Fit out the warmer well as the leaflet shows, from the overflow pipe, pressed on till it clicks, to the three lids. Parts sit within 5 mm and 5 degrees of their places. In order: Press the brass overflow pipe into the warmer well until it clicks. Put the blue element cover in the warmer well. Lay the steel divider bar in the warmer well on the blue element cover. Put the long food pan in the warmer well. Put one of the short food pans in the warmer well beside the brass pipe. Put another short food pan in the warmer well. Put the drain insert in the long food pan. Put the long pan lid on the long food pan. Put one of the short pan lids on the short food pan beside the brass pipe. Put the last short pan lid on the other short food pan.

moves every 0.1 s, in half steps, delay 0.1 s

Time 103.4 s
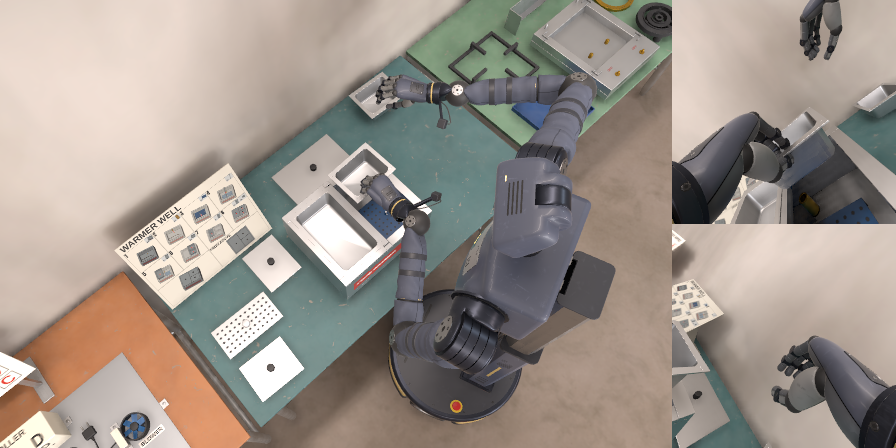C568 R530850487436575517426434512024t515528624i521566625m504566625r488567621l473569609e655811464 L520873430461580546547560435000t516461623i522448625m502450625r488447620l473451609e539866313

hold
hold
L498508501500502500500
L497522503498504501500
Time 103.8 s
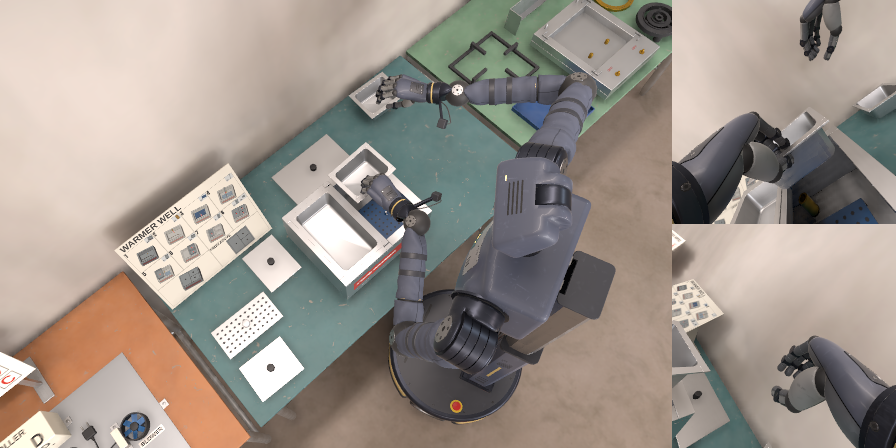C568 R530850487436575517426434512024t515528624i521566625m504566625r488567621l473569609e655811464 L520873430462580546546560434000t516461623i522448625m502450625r488447620l472452609e539866313

L495536504500506503500
L497544503498504501500
L498544501493502495500t501469484m503512492
L501538502486500489500
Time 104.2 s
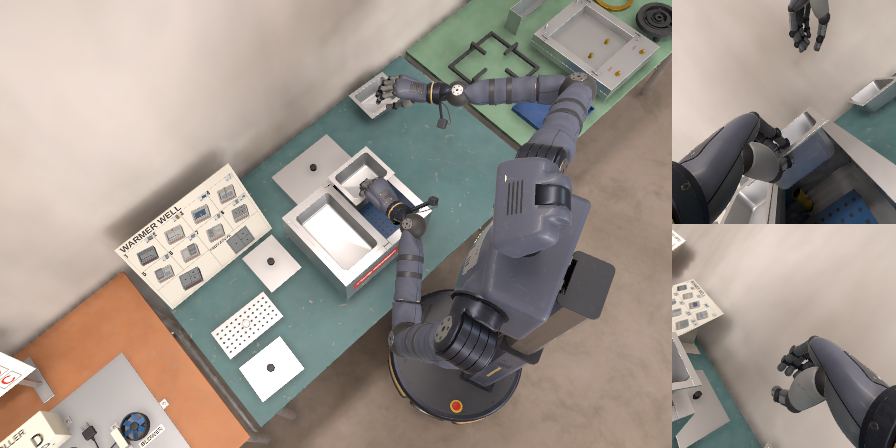C568 R530850487436575517426434512024t515528624i521566625m504566625r488567621l473569609e655811464 L519882431463582544545557431000t516461623i522448625m503450625r488447620l472452609e538866312

L498528501484500487500
L497520503487500487500m498510495l499501500
L498512501490500490500
L500504500
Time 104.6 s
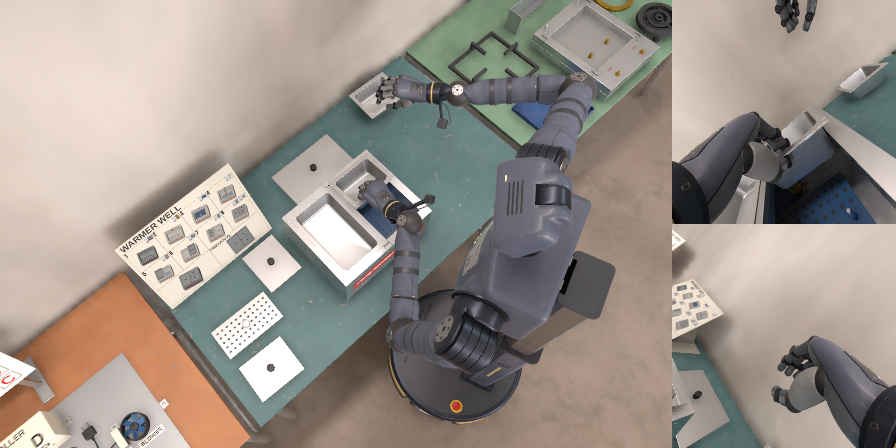C568 R530850487436575517426434512024t515528624i521566625m504566625r488567621l473569609e655811464 L519888431471589536550546426000t516461623i522448625m503449625r488447620l472451609e537865315

L499500498499500498500t500470485m502512493r500502499l501501499
hold
hold
hold
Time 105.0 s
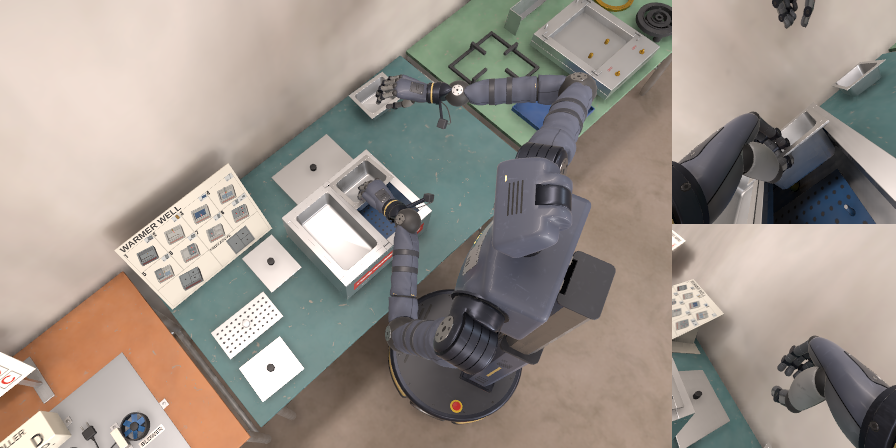C568 R530850487436575517426434512024t515528624i521566625m504566625r488567621l473569609e655811464 L519888431472589535550544426000t516461623i522448625m503450625r488447620l472451609e537865315

L500502500500500503500
L500506500498498501500t499476489i498517492m501509494
L500502500498498501500t500492497i499506498m501503498r500501500l500501500
L500496500t500501500i501499500m500499500r500499500l500499500
L500494500t500502500i501498500m500498500r500497500l500498500
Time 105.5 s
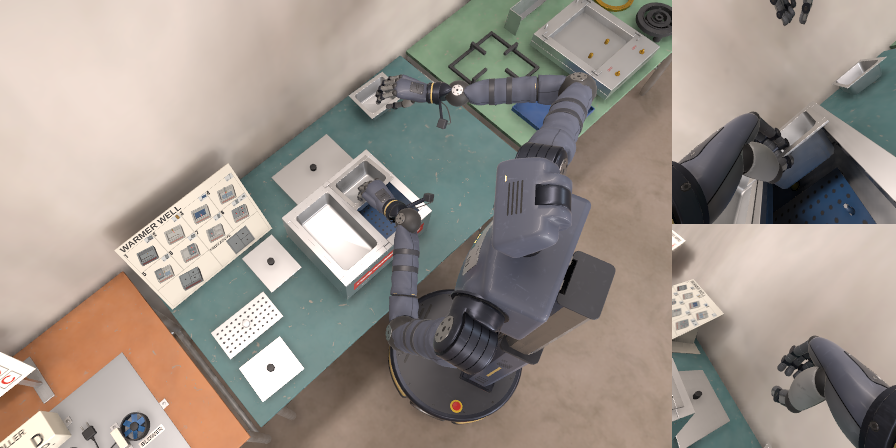C568 R530850487436575517426434512024t515528624i521566625m504566625r488567621l473569609e655811464 L519889431471590533550544426000t516462623i521447626m503449625r488447620l472452609e537865316

L502494499t500500499i501500500m500499500r500499500
L500494497t500500499i500499500m500499500r500498500l500497500
L502494496t500505500i500492500m500492500r500493501l500491500
L503494495t499512501i500487499m500488499r500490501l499483501
